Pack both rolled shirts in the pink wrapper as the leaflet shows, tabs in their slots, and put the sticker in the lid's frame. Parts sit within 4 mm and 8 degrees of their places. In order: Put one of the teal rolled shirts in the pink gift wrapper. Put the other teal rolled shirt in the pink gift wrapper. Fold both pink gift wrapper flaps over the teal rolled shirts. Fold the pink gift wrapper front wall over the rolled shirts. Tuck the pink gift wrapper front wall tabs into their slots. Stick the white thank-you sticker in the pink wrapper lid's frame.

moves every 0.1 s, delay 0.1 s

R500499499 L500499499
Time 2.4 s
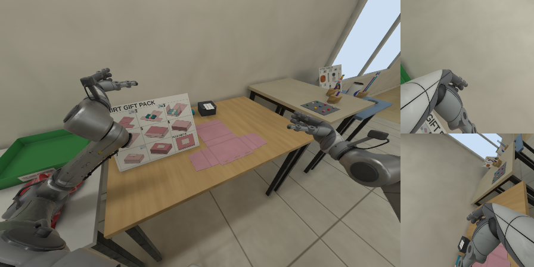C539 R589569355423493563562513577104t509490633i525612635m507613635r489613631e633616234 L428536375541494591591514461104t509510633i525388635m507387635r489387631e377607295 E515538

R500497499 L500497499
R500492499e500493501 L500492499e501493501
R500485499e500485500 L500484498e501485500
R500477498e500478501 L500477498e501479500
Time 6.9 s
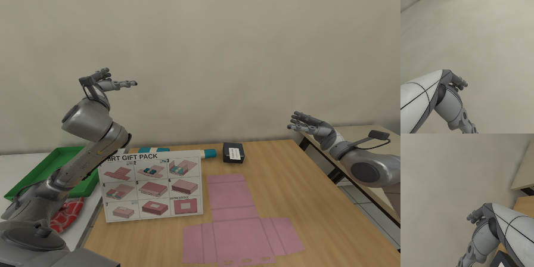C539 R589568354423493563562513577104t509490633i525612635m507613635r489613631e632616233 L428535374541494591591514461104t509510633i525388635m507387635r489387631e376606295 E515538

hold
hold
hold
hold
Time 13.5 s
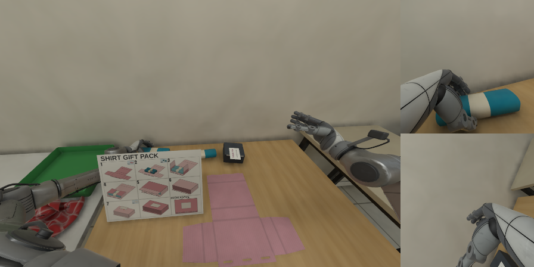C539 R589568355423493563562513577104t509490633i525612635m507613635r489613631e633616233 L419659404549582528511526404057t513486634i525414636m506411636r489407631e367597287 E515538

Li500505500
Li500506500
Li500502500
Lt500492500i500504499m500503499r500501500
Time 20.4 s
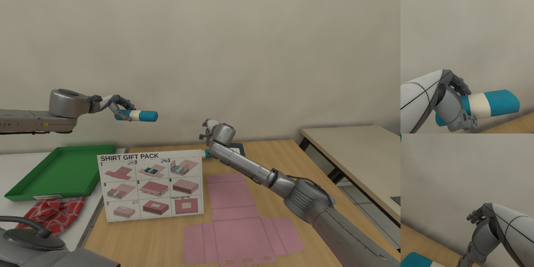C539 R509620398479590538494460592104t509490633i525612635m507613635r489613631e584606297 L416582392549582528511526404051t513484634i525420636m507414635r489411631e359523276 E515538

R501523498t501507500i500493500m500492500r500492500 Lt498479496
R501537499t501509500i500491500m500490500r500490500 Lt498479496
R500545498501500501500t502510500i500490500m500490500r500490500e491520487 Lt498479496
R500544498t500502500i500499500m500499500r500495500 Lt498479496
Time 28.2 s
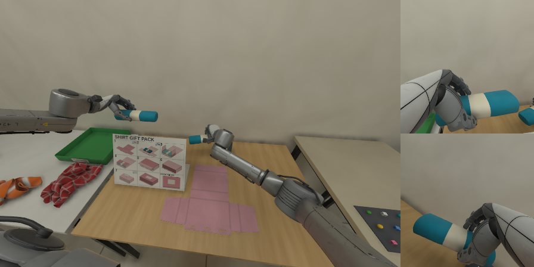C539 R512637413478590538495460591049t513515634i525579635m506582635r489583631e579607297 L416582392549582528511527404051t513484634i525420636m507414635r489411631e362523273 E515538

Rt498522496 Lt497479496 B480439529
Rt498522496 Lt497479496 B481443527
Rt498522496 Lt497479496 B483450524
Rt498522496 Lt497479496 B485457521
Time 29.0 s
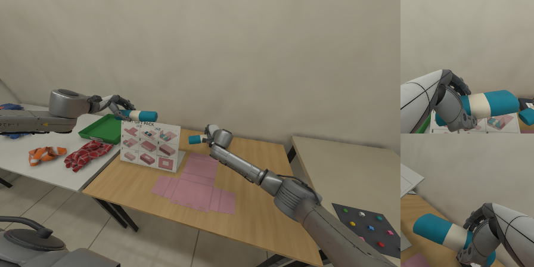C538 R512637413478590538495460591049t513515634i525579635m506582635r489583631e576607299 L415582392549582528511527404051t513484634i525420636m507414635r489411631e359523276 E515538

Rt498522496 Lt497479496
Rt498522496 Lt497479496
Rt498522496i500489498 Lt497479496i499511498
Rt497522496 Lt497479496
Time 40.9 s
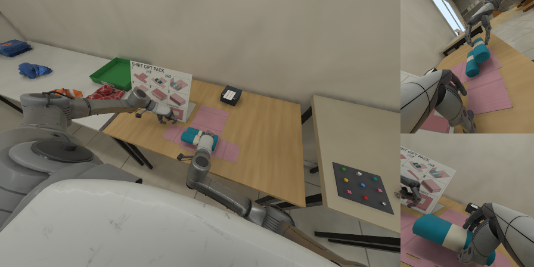C557 R503659339494588548539458582049t513515634i526578636m507582636r489584631e567641244 L452670379511599499401511503023t515476622i517422623m507453580r490457572e382580321 E521556

Rt494522496
Rt494522496r500497500
Rt494522496
Rt494522496
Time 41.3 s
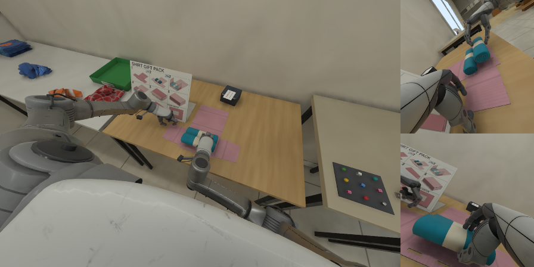C557 R503660339494588547539458582049t513515634i526578636m507582636r490584631e567641244 L452671379511599500401511503023t515476622i517422623m507453580r490457572e382580321 E521556

R500500500t494522496 L501499500
R500507501501500501500t494522496
R501514501502500501500t494522496
R502516501t494522496
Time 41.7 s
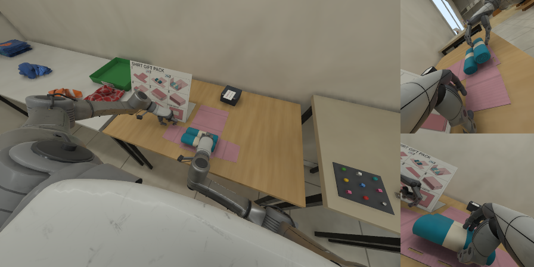C557 R503662340494588548539458582049t513515634i526578636m507582636r490584631e567641243 L452671379510599500401510503023t515476622i517422623m507453580r490457572e382580321 E521556

R501513500t494522496
R501508500t494522496
Rt494522496
Rt494522496
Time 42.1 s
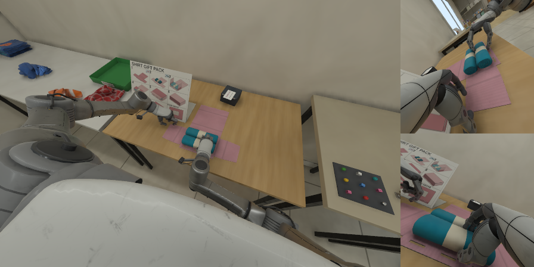C557 R503667341494587549539457582049t513515634i526578636m507582636r490584631e567641243 L452671379510599500401510503023t515476622i517422623m507453580r490457572e382580321 E521556

Rt494522496
Rt495516497i499493499m500494498r500498500
R500498498501500500500t498506500i500498500m500498500r500499500
Rt500499500i500501500m500501500r500501500
R500497498
R500496499i500501500m500501500r500501500
R500495498t500499500i500502500m500501500r500502500
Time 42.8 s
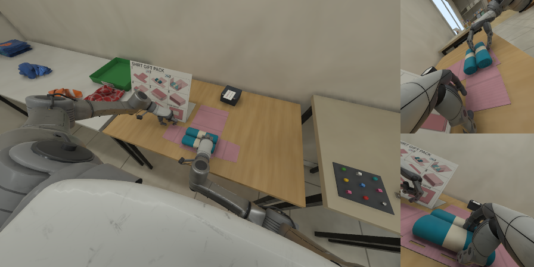C557 R503666340494587549539457581052t512513634i526579636m507583636r490585631e567641242 L452671379510599500401510503023t515476622i517422623m507453580r490457572e382580321 E521556

R501494498t500497500i500504500m500503500r500504500
R501492498i500503500m500503500r500502500
R500489498t500500499i500504500e501498505
R500482497t500503500i499504500r499499500
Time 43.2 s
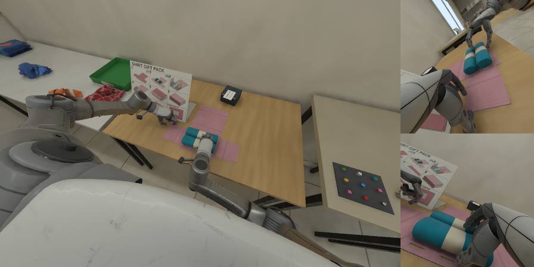C557 R503664340494587549539457581057t512511634i526582636m507586636r490588631e567641242 L452671379510599500401510503023t515476622i517422623m507453580r490457572e382580321 E521556

R500476496t501504500
R499473496
R499473497
R500483498
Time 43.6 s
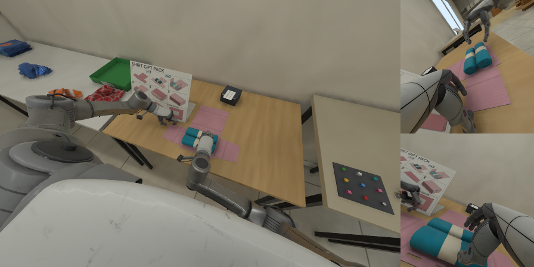C557 R503656339493587549539457581056t513515634i525586636m507587636r489587631e567641243 L452671379510599500401510503023t515476622i517422623m507453580r490457572e382581321 E521556

R500493498
Re502498504
hold
hold
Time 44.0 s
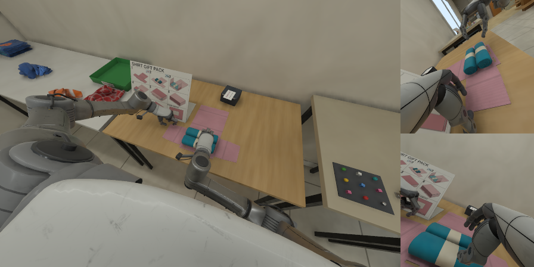C557 R503652339494587549539457581055t513515634i525586636m507587636r489587631e567640245 L452671379510599500401510503023t515476622i517422623m507453580r490457572e383581321 E521556

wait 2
Ri500501500m499499499
Rt499494501i498508501m499488495r499493498
Rt497485501i495517501m498471479r499475488
Rt497479500i494519500m500465459r500458462
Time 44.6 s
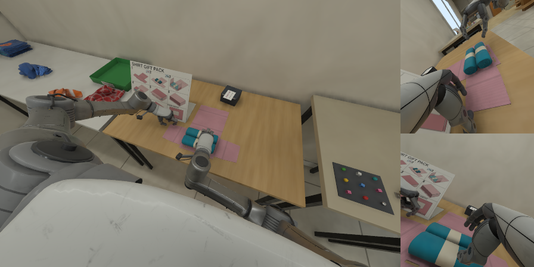C557 R503652339494587549539457581056t513514634i524589636m506583634r489585631e567640245 L452671379510599500401510503023t515476622i517422623m507453580r490457572e383581321 E521556

Rt497482498i494517497m501476455r501467452
Rm502490469r501485457
Rm500499488
Rm500500495
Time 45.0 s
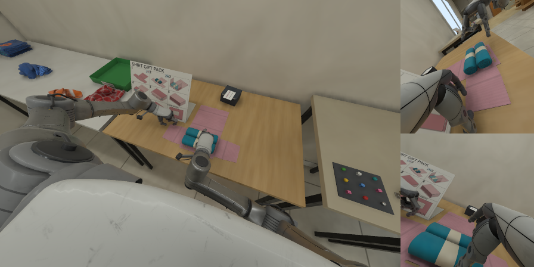C557 R503652339494587549539457581071t509491633i517609635m507547583r489543577e567640245 L452671379510599500401510503023t515476622i517422623m507453580r490457572e383581321 E521556

Rt500499500m500500498r500500497
R505499499499497499500t501506501i500498500
R513500497498492498500t501510501i499495500
R520501496497487497500t502512501i499493500
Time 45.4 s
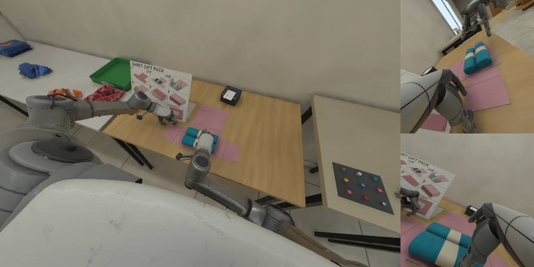C557 R503652339493587549538457582070t509491633i517607636m507547580r489543572e568640245 L452671379511599500401511503023t515476622i517422623m507453580r490457572e383581321 E521556

R524501495497484496500t502510500i500496499
R526501495496483495500t502509497i500497498
R526501495496483495500t502509495i500495499e550483506
R525501495496483495500t502509492i500493496
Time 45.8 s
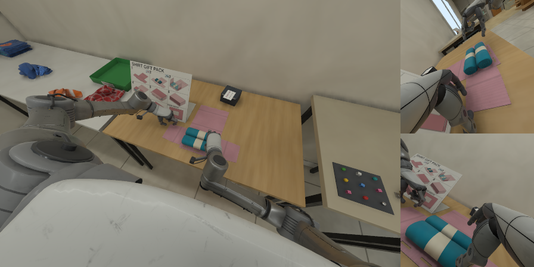C557 R513653337489590541514460591049t512508633i516598636m507547580r489543571e589635245 L452671379510599500401510503023t515476622i517422623m507453580r490457572e382581322 E521556

R525501495496482495500t502510491i500490493
R525502495496483495500t502510493i500490490
R526502495496483496500t501508496i500491491
R526502495495483496500t500500498i500495495
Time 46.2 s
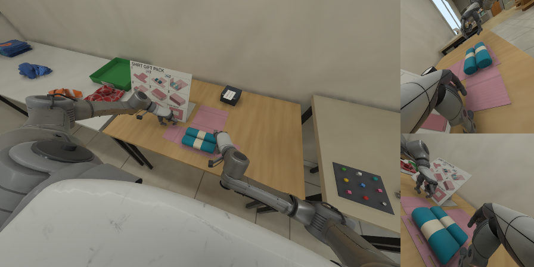C557 R523654335486593533488465593029t515521623i516585627m507547580r489543571e609625246 L452671379511599500401511503023t515476622i517422623m507453580r490457572e382581321 E521556

R525502494495483495500i501496498e543462511
R524504494496483495500i500496500e539460511
R524505494496482496500t500500501i500497500
R523506493495482496500t500503500
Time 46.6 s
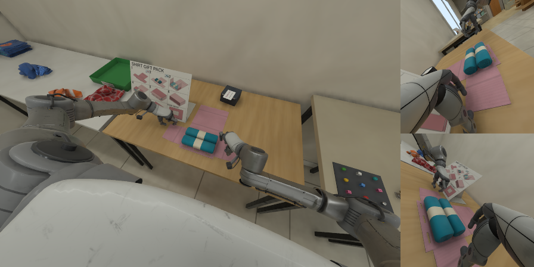C557 R533656332486596524463472589028t515519622i517579623m507547580r489543571e625610249 L452671379510599500401510503023t515476622i517422623m507453580r490457572e382581321 E521556

R523506492495483495500t501505500
R523507492495483495500t500503500i501496499m500500499r500500499
R523507492495483495500t500500501i500499500m500499500r501500500
R523510492496483496500t500501500i500499500m500499500
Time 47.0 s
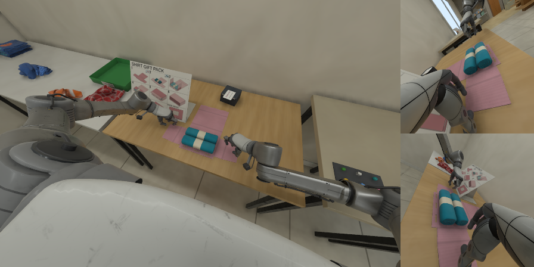C557 R542659329488598515440481578023t515523622i517576623m507547580r489543571e635593254 L452671379510599500401510503023t515476622i517422623m507453580r490457572e382581321 E521556

R522515492496483496500i499502501m500500501
R518521494496487496500m500501500
R510526497497493498500i500501500
R503526498499497499500 L500502499
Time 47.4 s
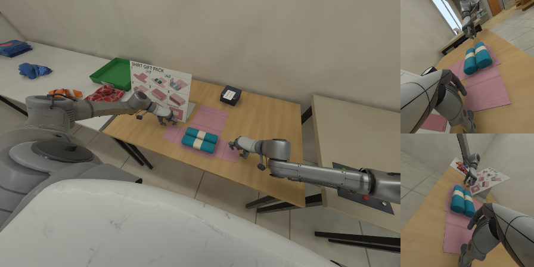C557 R550666326492599508425489565023t515523622i517577624m507547580r490543571e637584259 L452671379510599500401510503023t515476622i517422623m507453580r490457572e382581321 E521556

R500520498 L500507499
R500514499 L500510498
R500512499 L500511498
R500509499 L500509499
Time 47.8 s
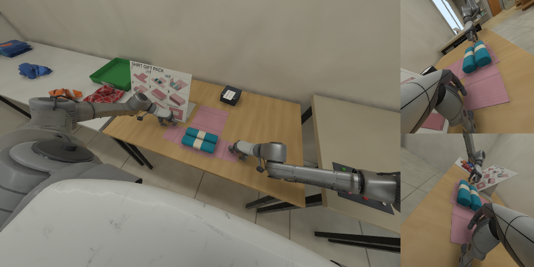C557 R550674326492599507424489564023t515523622i517577623m507547580r490543571e635588258 L452674379511599500401511503023t515476622i517422623m507453580r490457572e383583321 E521556

R500504499
hold
Rt500500501
hold
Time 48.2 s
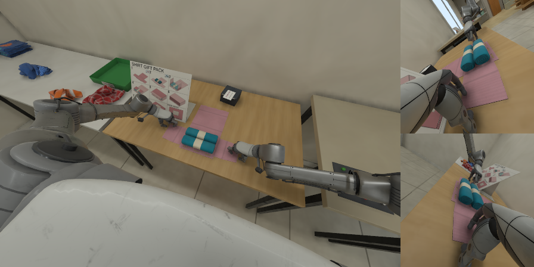C557 R550676326492599507424489564023t515524622i517577623m507547580r490543571e635589259 L451676379510599500401510503023t515476622i517422623m507453580r490457572e384584322 E521556

R499501500 L502501498
R496501501 L506500497
R494501502 L509500496t500500501
R493500502 L509500496
R494500502 L507500496
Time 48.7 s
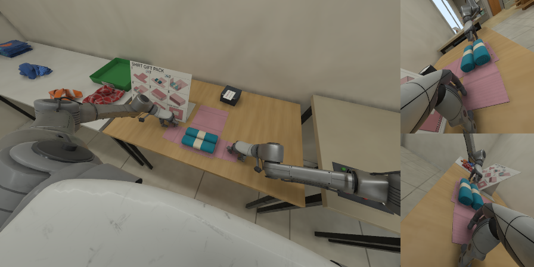C557 R548676327492599507424490564023t515523622i517577623m507547580r490543571e634589260 L453676379510599500401510503023t515477622i517422623m507453580r490457572e384584322 E521556

Rt500501501
Rt501503501 L503500497
R499501499t501505501 Lt501497501
Rt501506501
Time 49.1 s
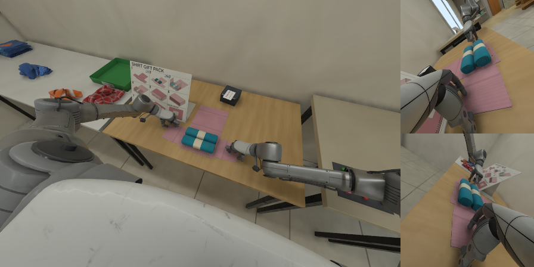C557 R547675328492599507424490564026t515520623i517577623m507547580r490543571e633589261 L455675378510600500401510503026t515479623i517422623m507453580r490457572e384584322 E521556

R499500499 L502499498t501495500
R499497499t501507500 L502496498
R498493499 L502492497t501494499
R497488500t501508499 L503488497t501494499
R496484500t502508498 L505484497t501493499
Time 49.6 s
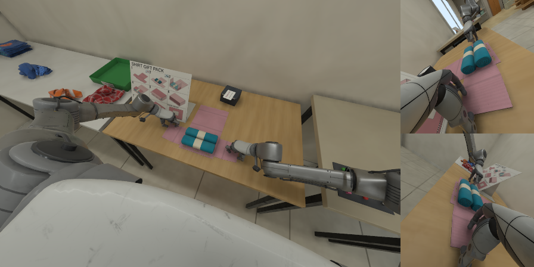C557 R547674327492599507424490564026t515520624i517577623m507547580r490543571e634588260 L455674378510599500401510503026t515479623i517422623m507453580r490457572e383582322 E521556

R494482501t502509498 L507482496
R491481502t502510497 L510480495t502491498
R487479503t502511497e498487514 L513479493
R484479505t502512497e495488517 L517479492t502489498
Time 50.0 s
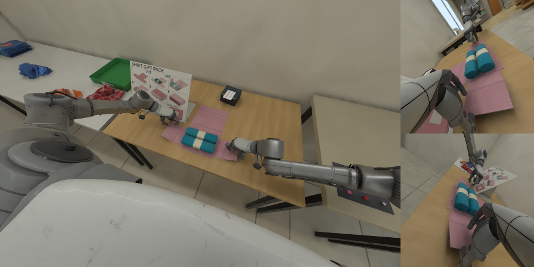C557 R545667328492599507424490564027t514519623i517577623m507547580r490543571e634583264 L457667377510600500401510503027t514481623i517422623m507453580r490457572e381577323 E521556

R480480506t503514497 L521481491t502488498
R478484507 L522485490
R477489507t502511499 L523489490
R483495506 L518495492
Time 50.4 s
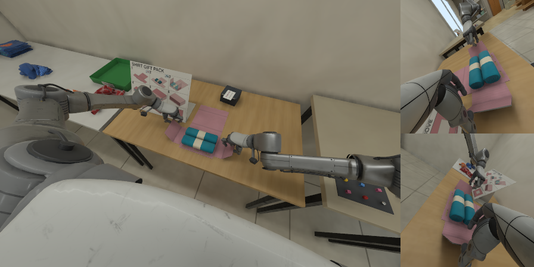C557 R539659331492599507424490564020t516526620i517577623m507547580r490543571e633581269 L463659375510600500401510503023t515476621i517422623m507453580r490457572e381573325 E521556

R493500502t500503501 L509500496
R501504498499498499500t500499501 L501504498500503501500t500499501
R503509495498493497500t499497502 L497508497500507504500t500501501
R502509496497492497500t499495502 L497509497500508505500t500503501
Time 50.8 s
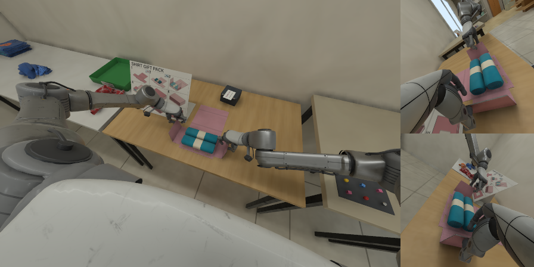C557 R535660332493600506422491562014t517532621i517577623m507547580r490543571e629579273 L467660373509600500401509506016t516470621i517422623m507453580r490457572e383573326 E521556

R502505498498495498500t499495501 L499505499t500503501
Rt499495500 Lt500504500
R501499498t499496500 Lt500503500
Lt500503500
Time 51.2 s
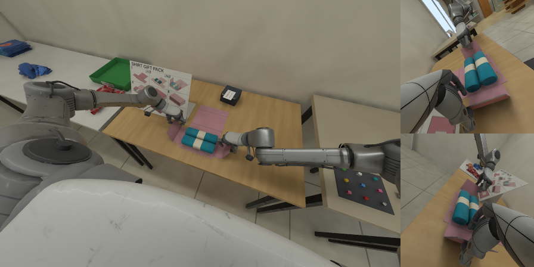C557 R536662331496600503418495557020t516526622i517577623m507547580r490543571e629576276 L466662373505600499401505512020t516473622i517422623m507453580r490457572e385573327 E521556

Rt500498500 Lt500502500
Lt500502500
Rt500499500
L500499499
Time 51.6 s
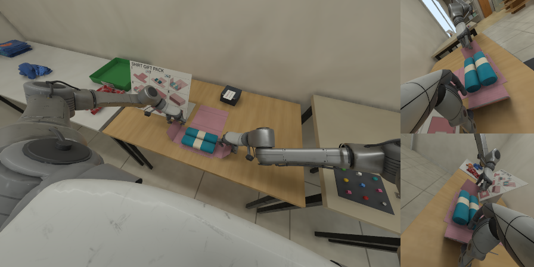C557 R536662331496600503418495557023t515523622i517577623m507547580r490543571e628576276 L466662373505600499401505512023t515477622i517422623m507453580r490457572e385573327 E521556

hold
Rt500503500i500498500 Lt500498500i500502500
Rt501505500i501495500 Lt501495500i500504500
Rt501505500 Li500504500
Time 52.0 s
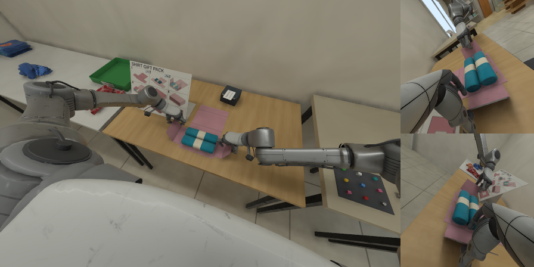C557 R536662331496600503418495557022t515523623i517576623m507547580r490543571e629576276 L466662373505600499401505512023t515477622i517423623m507453580r490457572e385573327 E521556

Rt500499499i501495500 Lt500501500i501504500
Ri500495500 Li501504500
Rt500498500i500495500 Li501504500
Ri500495500 Li500504501
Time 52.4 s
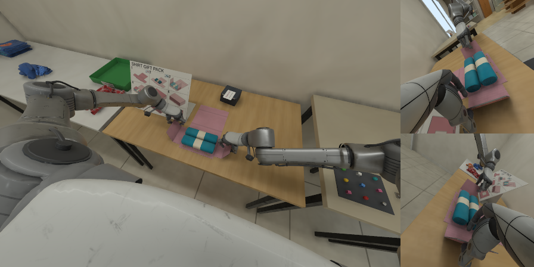C557 R536662331496600503418495557019t515524622i518570624m507547580r490543571e629576276 L466662373505600499401505512020t515477622i518428623m507453580r490457572e385573327 E521556

Ri500495500 Li500504501
Ri501495500 Li500505500
Ri501495500 Li500506500
Ri501495500 Li500506500
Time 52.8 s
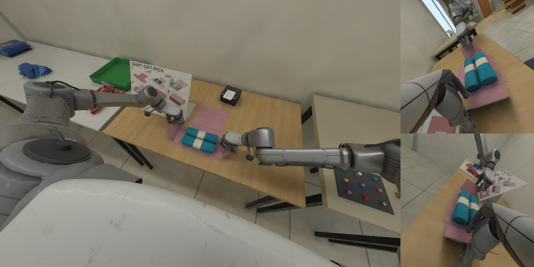C557 R536662331496600503418495557017t515523622i518565624m507547580r490543571e628576276 L466662373505600499401505512018t515477622i518433624m507453580r490457572e385573327 E521556

Ri500495500 Li501506500
Ri500495500 Li501506500
Ri500495500 Li501506500
Rt500503500i500499499 Lt500499500i500501499
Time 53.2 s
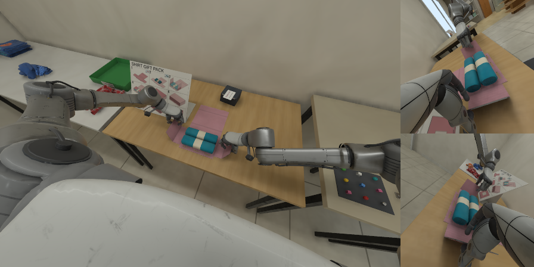C557 R536662331496600503418495557013t515523622i519559624m507547580r490543571e628576276 L466662373505600499401505512014t515477622i519441624m507453580r490457572e385573327 E521556

Rt501506499i501497498m500500498r499500498 Lt500495499i500502497m500500499r500500499
Rt501508498i501495496m500500496r500500497 Lt501492499i501504497m500500497r500500497
Rt500507498r500500497 Lt500492498i501506497m500500496r500500497
Rt500507499i501495498m500500497r500500497 Lt500494499r500500497
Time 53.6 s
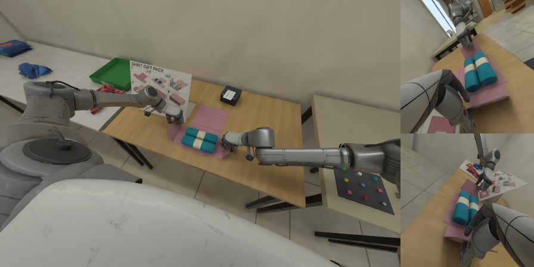C557 R536662331496600503418495557005t516529621i520554621m507547577r489543569e629576276 L466662373505600499401505512007t516472622i520445622m507453578r490457570e385573327 E521556

Rt500505500m500500497r500500497 Lt500494499i501505499m500500497r500500497
Rt500504500i500497500m500500497r500500497 Lt500495500m500500497r500500497
Rt500504500i500497500m500500497r500500497 Lt500495500i500504500m500500497r500500497
Rt500505499i500496499m500500497r500501497 Lt500495500i500504499m500500497r500500497
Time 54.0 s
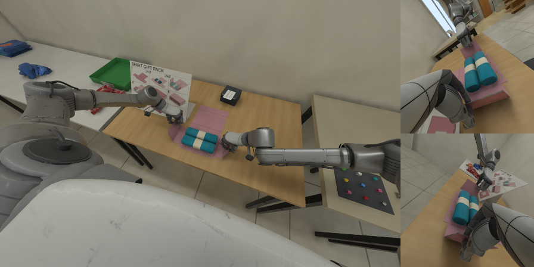C557 R536662331496600503418495557000t517534621i521550620m507547573r489543565e629576276 L466662373505600499401505512000t517467621i521450620m507453574r490457566e385573327 E521556

Rt500505499m500500497r500501497 Lt500495499m500500497r500499497
R499498499500499499500t500506499i501495498m500500497 L502497498501502501500t500494499i501505498m500500497r500499497
R494494499501494496500t500506499m500500497r500501498 L506493495501506503500t500494498i501505497m500500497
R488489500503491493500t500506498i501495497m500501498 L511488493500509505500t500494499m500499498r500499498
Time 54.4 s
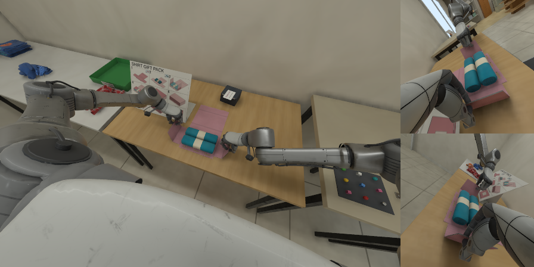C557 R535662331497600503417495556000t517534622i521550621m507548570r489544562e627574278 L466661372504600500401504514000t517466622i521451622m507453570r490456562e385572328 E521556

R482484502507493492500t500507498i501494496r500501499 L517484491498508504500t500494498m500499498
R477483504511497492500t500506498m500501499r500502499 L522484490497504502500t500494498i501505496m500499499r499498499
R474485506514499494500t500506499 L526486489496501499500t500494498
R473490507515500496500t500506499 L528489488495500497500t500494499
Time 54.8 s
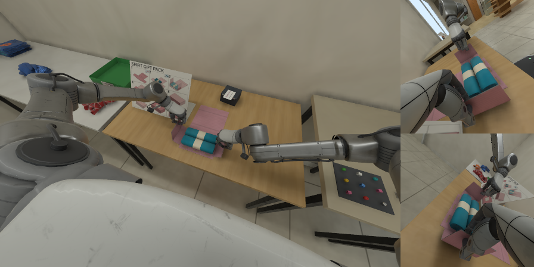C557 R528656333507599514413499549000t517535621i521549621m507549568r489546560e622575283 L473656369500600497403501522000t517465621i522451621m507452568r489454560e390569332 E521556

R472494507516501499500 L528494488494500495500t500494499
R471498508516501500500e481537497 L528498489494501493500
R473502508514501501500e480534497 L527501489495500493500
R477504507511501502500e482528497 L523503491497500494500
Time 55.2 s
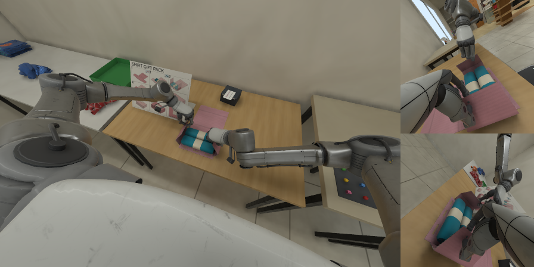C557 R518653337510594533413492549000t517534622i521552624m507549568r489547560e616586284 L483654365506599490403508523000t517465621i522447624m507452568r489453560e393572334 E521556

R487504503e490518497 L513503494498500497500t500495500i500511493
Rt500507500i502488492
Lt500496500i501513491
hold
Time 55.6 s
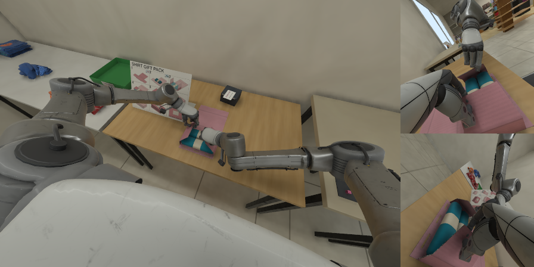C557 R511654340509591541413487548002t517534621i520554625m507549568r489547560e611592284 L490654363510599487403513522001t517466621i519445625m507452568r489453560e396575335 E521556

hold
Rt500506500 L500501499500499499500t500495501
R501503499501496502500t500503500i501494496 L500501499501497498500t500498500i500506496
R501502498501493504500t500499500i500500501 L500500499502495497500t500501500i499500500
